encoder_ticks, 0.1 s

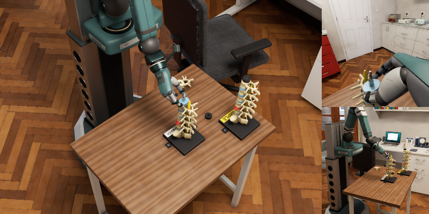R joints 12 14 144 -33 57, 529 -61 993, 55 40 -73, 59 -81 1, 21, tips 15 21 124, 15 71 126, 7 44 68. Torso joints 649. Base. Camera 1212 -778 2183, -47 42 -78, 66 75 0
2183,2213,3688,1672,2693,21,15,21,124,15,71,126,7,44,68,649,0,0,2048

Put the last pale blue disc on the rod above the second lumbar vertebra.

2183,2216,3688,1670,2692,20,16,21,124,15,71,126,7,44,67,649,0,0,2048
